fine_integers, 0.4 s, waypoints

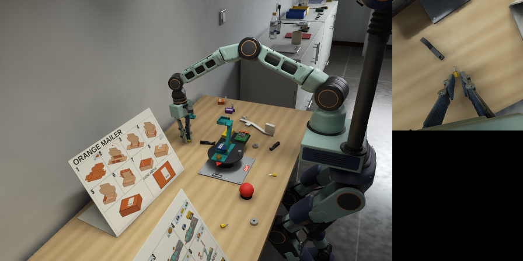R 634 74 22, -13 4 -99, 28 96 0, 19. Base. Camera -34 1288 865, 39 -77 -50, -90 -43 -4
63403,7358,2238,-4294,-29720,-312,1858,0,0,0

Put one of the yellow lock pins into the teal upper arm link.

63326,7215,2005,-4309,-29699,-277,7,-9,2,-1
